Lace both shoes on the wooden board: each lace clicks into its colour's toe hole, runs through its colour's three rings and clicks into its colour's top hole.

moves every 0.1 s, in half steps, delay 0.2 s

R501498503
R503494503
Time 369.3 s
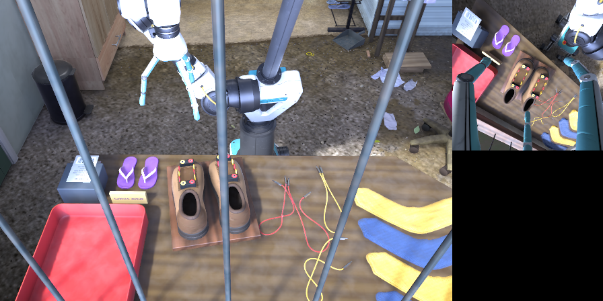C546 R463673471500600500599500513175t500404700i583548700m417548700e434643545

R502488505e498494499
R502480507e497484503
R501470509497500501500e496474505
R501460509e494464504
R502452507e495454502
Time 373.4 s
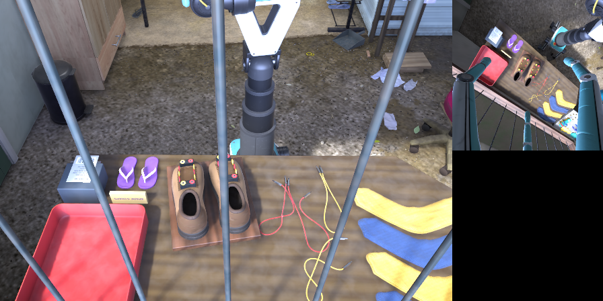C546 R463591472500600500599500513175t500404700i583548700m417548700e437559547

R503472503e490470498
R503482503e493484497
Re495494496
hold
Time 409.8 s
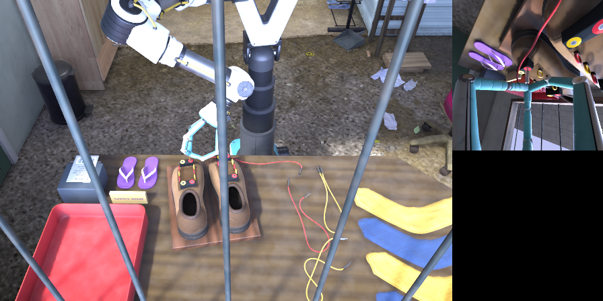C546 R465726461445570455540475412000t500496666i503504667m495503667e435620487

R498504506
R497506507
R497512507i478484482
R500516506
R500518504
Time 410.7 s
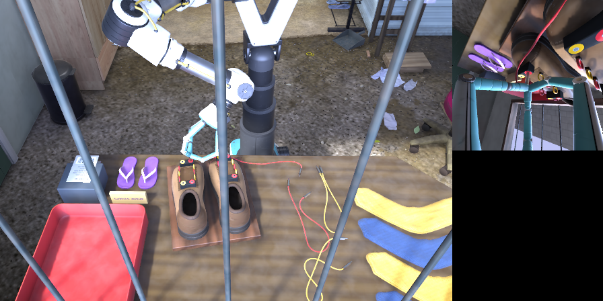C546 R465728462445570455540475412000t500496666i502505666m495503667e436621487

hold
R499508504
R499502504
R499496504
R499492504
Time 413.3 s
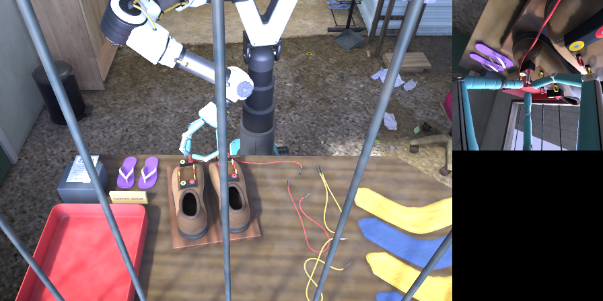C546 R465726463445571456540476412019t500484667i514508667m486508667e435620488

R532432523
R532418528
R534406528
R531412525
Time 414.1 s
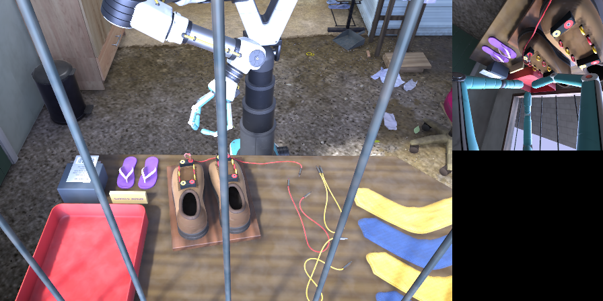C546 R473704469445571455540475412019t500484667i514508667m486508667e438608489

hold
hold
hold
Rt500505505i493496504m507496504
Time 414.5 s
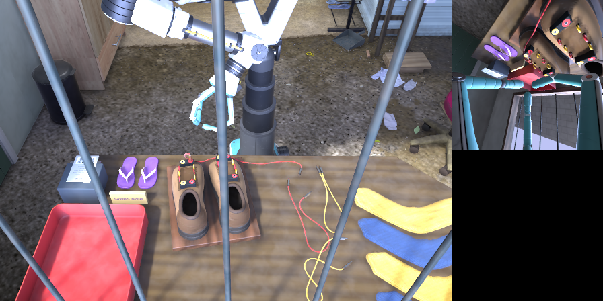C546 R474702470445571456540476412019t500484667i514508667m486508667e438607489

hold
Rt500506505i493496504m507496504
Rt500506504i493496503m507496503
Rt500506504i493496503m507496503
Rt500506504i492496503m508496503
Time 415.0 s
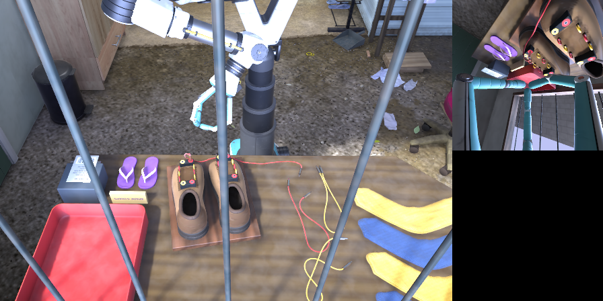C546 R474702470445571456540476412004t500490673i506504672m493504672e438607489

Rt500506504i492496503m508496503
Rt500506504i492496503m508496503
Rt500506504i492496503m508496503
Rt500506503i492496502m508496502
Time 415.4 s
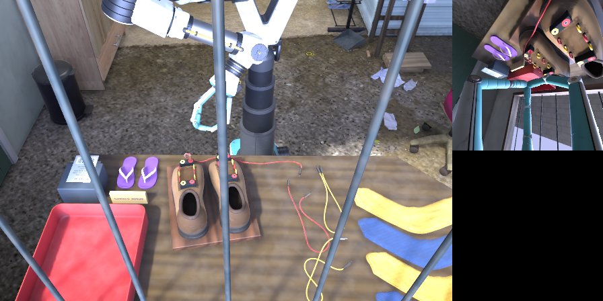C546 R474702470445571456540476412000t500494681i504502680m495502681e438607489

Rt500506503i492496502m508496502
Rt500507503i492496502m508496502
Rt500507503i492496502m508496502
Rt500507503i492496502m508496502
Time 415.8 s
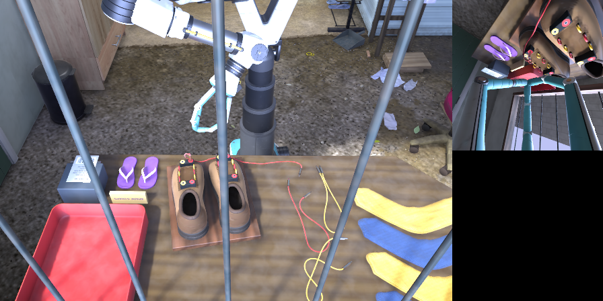C546 R474702470445571456540476412000t500494689i504502688m495502688e438607489

R498498499496508494500t500506503i495497503m506497503
R493498491488520482500t500502503i497498503m503498503
R486498482480534469500t500499503i499499503m501499503
R478498474472548457500t500499502i501500503m499500503
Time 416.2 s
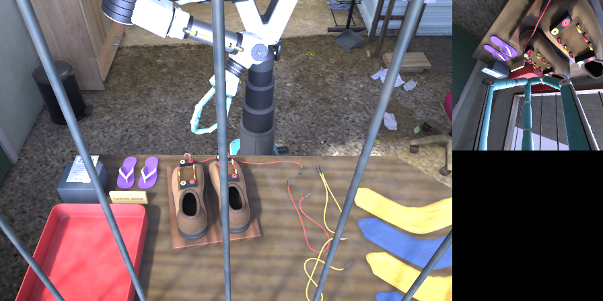C546 R474702469445571456537474411000t500494697i505503695m495503696e436607490

R474498468469558452500m500500502
R473498466468564449500
R473500466468566449500t500501500e420530561
R473500466470568450500e424530563
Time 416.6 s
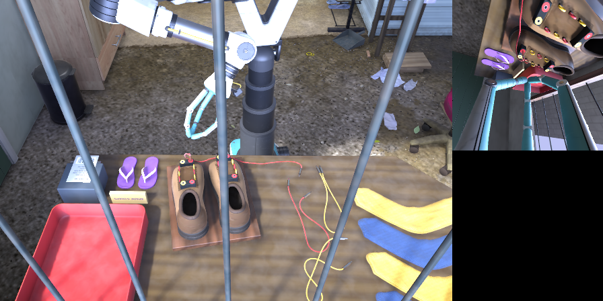C546 R470703465451577459504455411001t500493699i506503699m494503700e423611498

R473498466472570451500e434530560
R473498466474570451500e441530559
R471498465476572452500e445528558
R471498465478572453500
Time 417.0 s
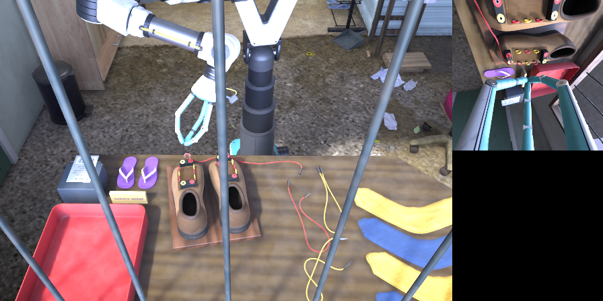C546 R466704459460584464456448427001t500493700i506503699m494503700e412616507

R471498465481574454500
R473500466483576455500
R473500466484576457500
R473500466486578458500
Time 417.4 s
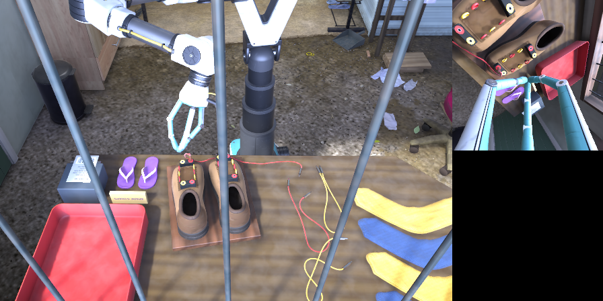C546 R462704453470590469418459461001t500493700i506503699m494503700e405620515

R473498466488578459500
R471500465490580460500
R473500466494580461500e485514522
R472502468496580462500e488508519
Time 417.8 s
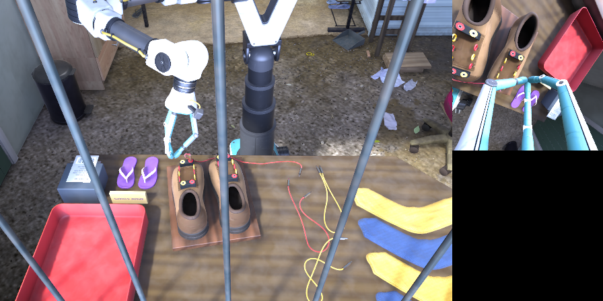C546 R457705447480594474402480505001t500493700i506503699m494503700e402624519

R476504469497580463500
R476508474499582463500
R478512479503582465500
R483518483505584465500
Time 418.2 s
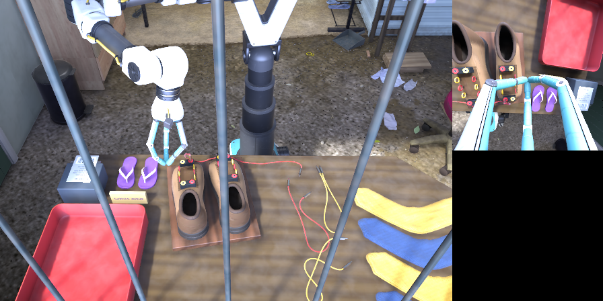C546 R453706442490597479413502550001t500493700i506503699m494503700e400625522

R488522487506584468500
R492530493510584469500
R493532495512582470500
R494536498513582471500
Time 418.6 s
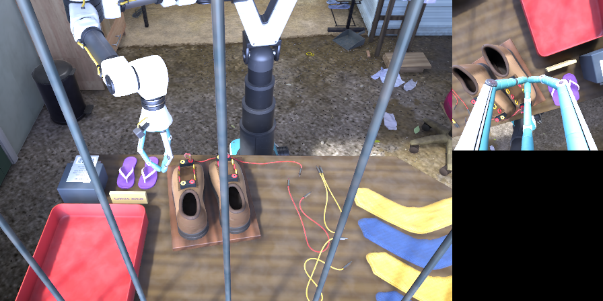C546 R451710439501599485448514585001t500493700i506503699m494503700e399628522

R496536500517584472500e497514501
R496538500519584473500e500512500
R496538500521584474500
R496538499522584476500
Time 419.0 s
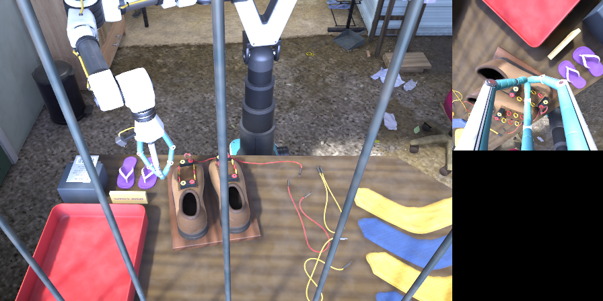C546 R450716438512599491496510599001t500493700i506503699m494503700e399631522

R496538500526582478500
R496538499528582479500
R497538501529582479500
R497538501531582480500
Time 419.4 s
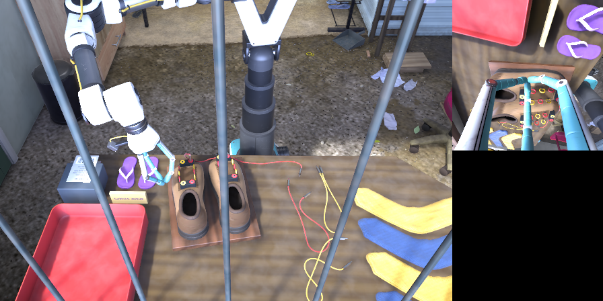C546 R450723438522597496543494590001t500493700i506503699m494503700e400634521

R496538500535580481500
R496538499537580482500e512520479
R496540499538576485500e514516480
R500542500536570486500
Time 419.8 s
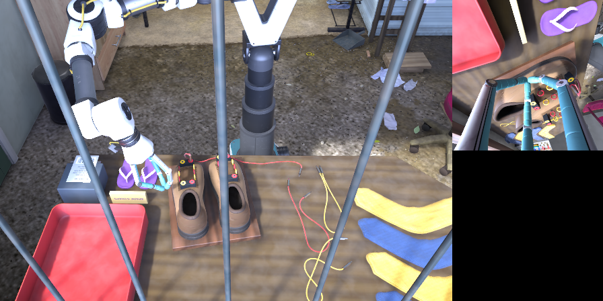C546 R450730438533594502577472557001t500493700i506503699m494503700e401637519

R503546503528554489500
R507554503517532494500
R511556504
R513550505
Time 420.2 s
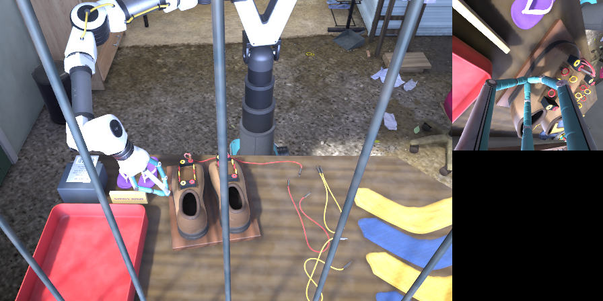C546 R450737438541591506589458518001t500493700i506503699m494503700e403640516

R509534504500502500500
hold
hold
R503500503
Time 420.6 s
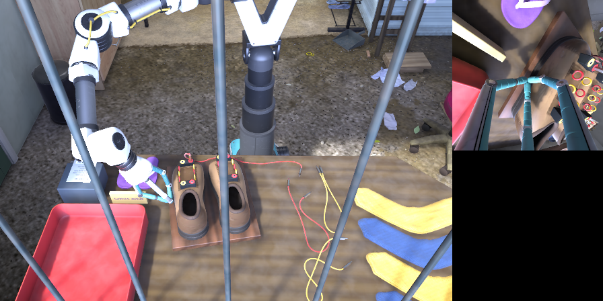C546 R452745439542590507589457514001t500493700i506503699m494503700e405643515

R503498503
hold
R503496503
R511496504
R520496504
R530496505i499501501
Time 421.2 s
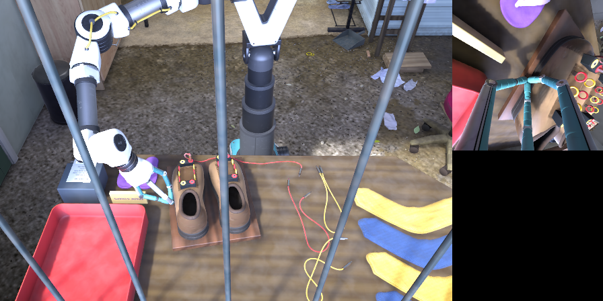C546 R452746439542590507589457514001t500493700i506503699m494503700e405643515

R540498507i498504502
R550498509i497509503m501505501
R558500510i497516504m501510501
R567502511i501519505m502517502
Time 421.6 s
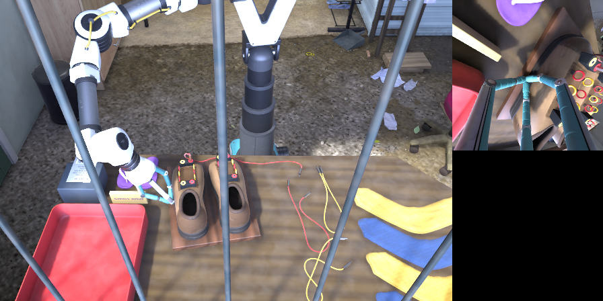C546 R454745439542591506589457513004t500489701i506496698m494498699e405643515

R575502512i504521505m500518503
R581502512i508523505m497520503
R587502514
R589502515
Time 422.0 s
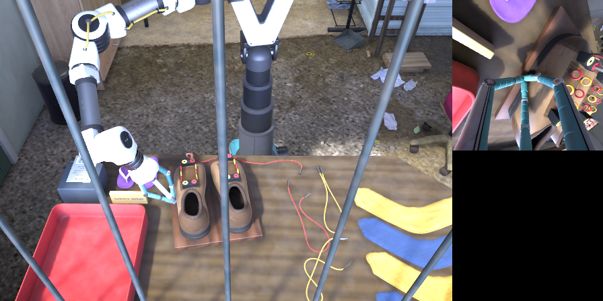C546 R457745440542590507589457513008t500487701i506493699m494495698e405642514

R583500513
R568490512
R548476508
R528446505498500499500i497516501m499514503
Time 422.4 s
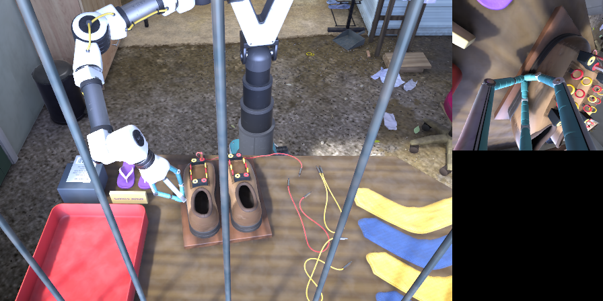C546 R465745441542591507590458514007t500488701i508493699m495495697e407642512

R514412503i498517501m499519505
R509382504i498517500m499519504e485458518
R507364503i500518501m499519504e484456519
R509356504i500517502m499518502
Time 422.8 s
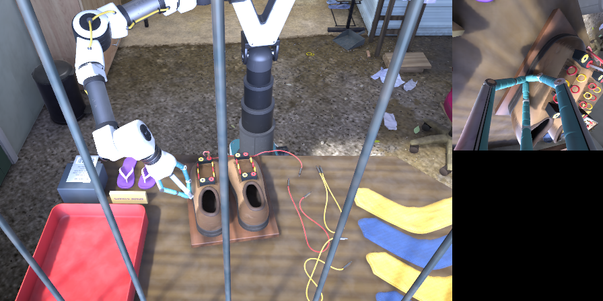C546 R468738441541591506590458514001t500491700i506500699m494501700e405638514

R503360503i500499501m500502499
R497366501i500490500m501489498
R499378502i499487499m501486498
R499404504i499492499m501490498
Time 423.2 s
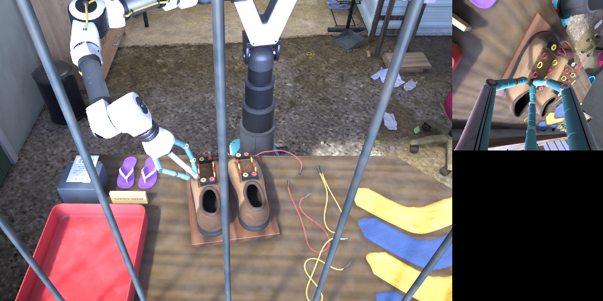C546 R469715441542591506590458514013t500493699i506514701m494516702e402631517

R500432504
R501462503
hold
hold
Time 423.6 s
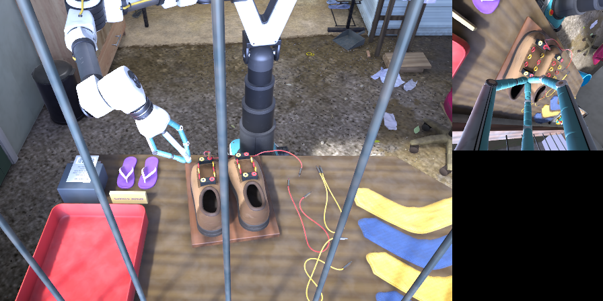C546 R469700441542591506590458514001t500493699i506504700m494504700e402628519

hold
hold
R514496508496492500500
R529496513490480503500
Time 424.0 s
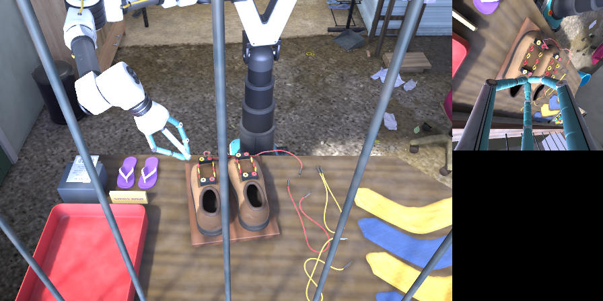C546 R469698441542591506589457514001t500493699i506504700m494504700e402628518

R556494522483462506500
R579494529476446508500e514486482
R598492534471432508500
R609492540469424509500
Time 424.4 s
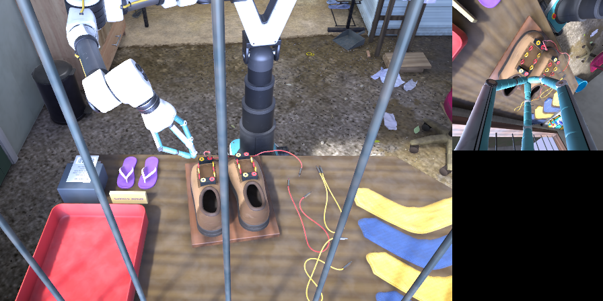C546 R475698444539592506586462533001t500493699i506504700m494504700e403627517

R611492541469420509500
R613494542470418510500
R613494542472418511500
R613496540473416509500
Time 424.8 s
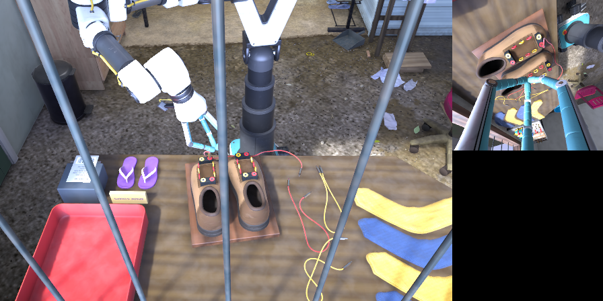C546 R493698450531595505563475573001t500493699i506504700m494504700e408624510

R611500539475416510500e557480443
R609506540477416510500
R609516540479416511500
R607526539480416512500
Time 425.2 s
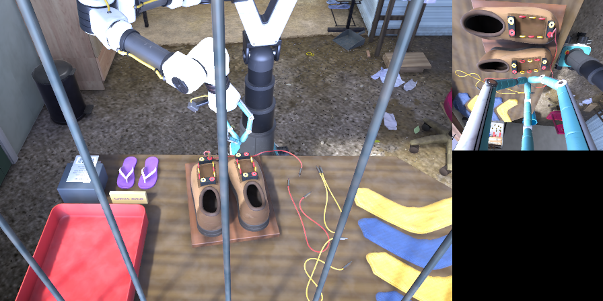C546 R511698456523597504521491597001t500493699i506504700m494504700e419621500

R605534539483416511500
R603538538483416511500
R603540538485414511500e598504441
R603542538487414512500e605504444
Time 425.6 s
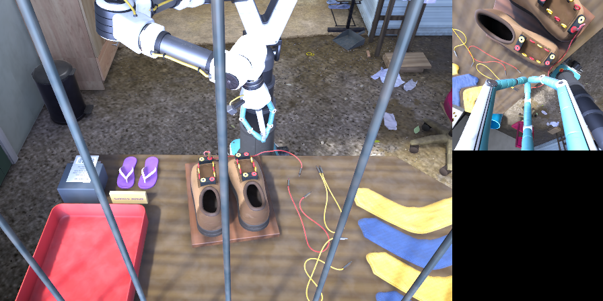C546 R528703463515599503473501596001t500493699i506504700m494504700e434620488

R603544538489414513500e615506448
R603544538491414512500e614512454
R600542536493416512500
R594538534494422510500
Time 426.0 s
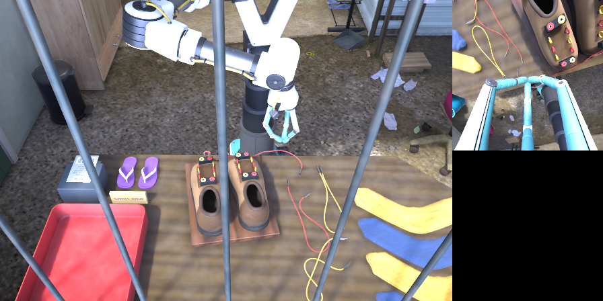C546 R544711469507600502430504571001t500493699i506504700m494504700e454621479

R575530529496438509500
R553520523498456506500
R529512513499476504500
hold
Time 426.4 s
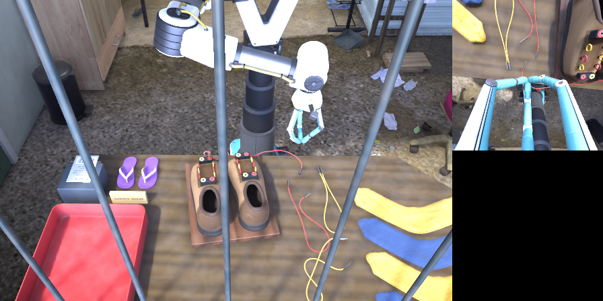C546 R557717473500600501408500539001t500493699i506504700m494504700e471623475

hold
hold
hold
Rt500487504i511506504m489506504
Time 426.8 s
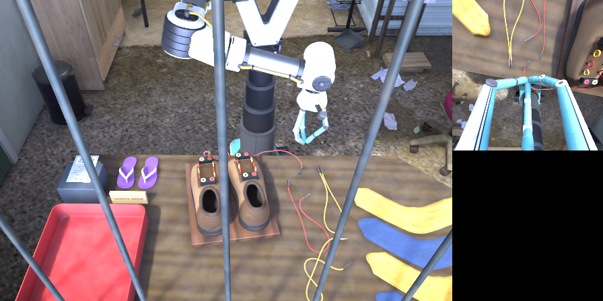C546 R558718474500600500406499534001t500493699i506504700m494504700e473624475

Rt500458507i536520507m464520507
Rt500434504i560535504m440535504
Rt500433496i562536495m438536495
Rt500455493i541524492m459524492
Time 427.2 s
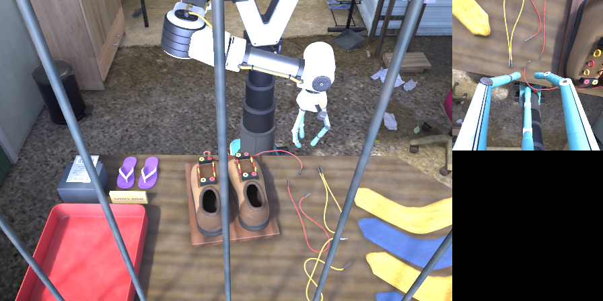C546 R558718474500600500406500534087t500449707i543525708m457525707e473624475

Ri518510494
hold
hold
Rt500501498i498499499m503498499
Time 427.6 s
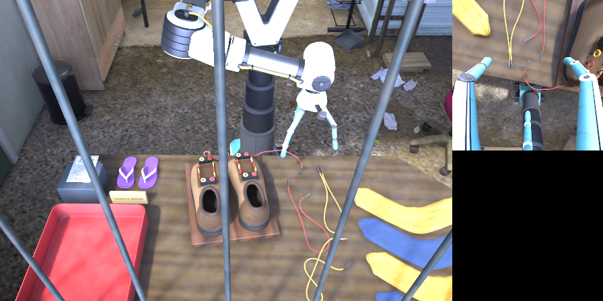C546 R558718474500600500406500535175t500404700i583548700m417548700e473624475

Rt500508501i489494503m511494503
Rt500524506i479488506m521488506
Rt500524505i479488505m521488505
Rt500524504i479488504m521488504
Rt500524502i479488502m521488502
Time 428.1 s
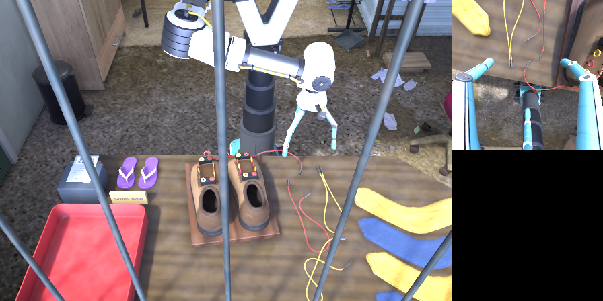C546 R558718474500600500406500535143t500422704i567539704m433539704e473624475

Rt500524501i479488501m521488501
Rt500524500i479488500m521488500
Rt500523498i481489498m519488498
Rt500518497i485491497m515491497
